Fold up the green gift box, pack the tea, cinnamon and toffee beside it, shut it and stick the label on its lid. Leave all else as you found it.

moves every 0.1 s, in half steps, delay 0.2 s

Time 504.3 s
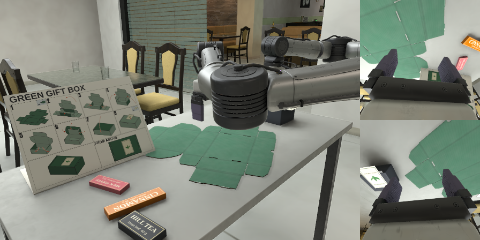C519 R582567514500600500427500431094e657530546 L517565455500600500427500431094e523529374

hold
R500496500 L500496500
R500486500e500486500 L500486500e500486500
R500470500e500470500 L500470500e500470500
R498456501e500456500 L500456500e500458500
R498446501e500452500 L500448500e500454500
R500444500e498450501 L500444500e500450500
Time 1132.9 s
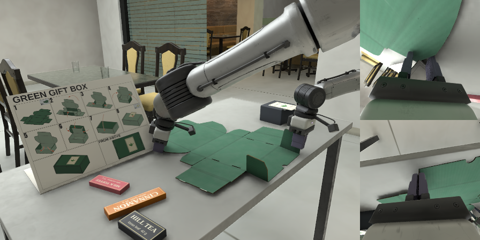C519 R596603475488599499433491426002e679540494 L473607489475591533483529406032e498533400

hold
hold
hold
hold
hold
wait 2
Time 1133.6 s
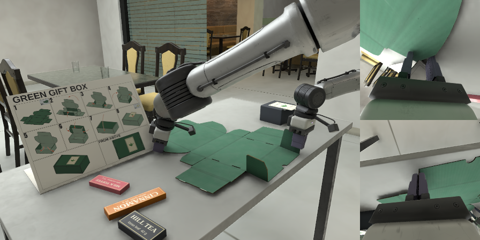C519 R596603475488599499433491426002e679540494 L473607489475591533483529406032e498533400

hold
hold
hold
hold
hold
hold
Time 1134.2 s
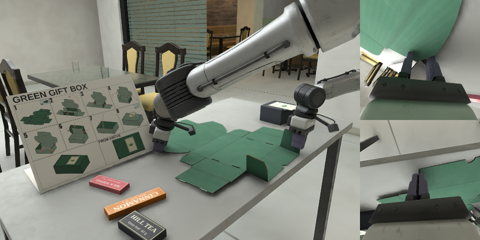C519 R596603475488599499433491427002e679540494 L473607489475591533483529406032e498533400

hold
L502510507513474482504
hold
hold
hold
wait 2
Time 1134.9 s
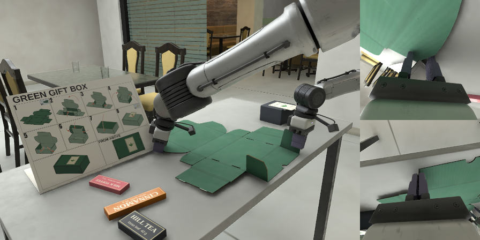C519 R596603475488599499433491427002e679540494 L473607489475591533483529406032e498533400

hold
L501510506514474481500
L502508507513474482490
hold
hold
L502510507514474481500
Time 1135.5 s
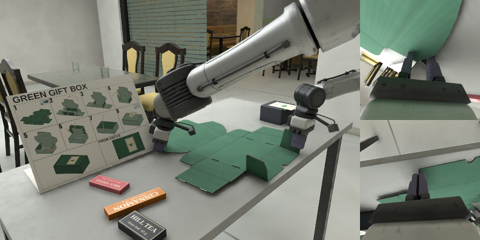C519 R596603475488599499433491427002e679540494 L473607489475591533483529406032e498533400

Le503504500
hold
L502508507513474482504
hold
hold
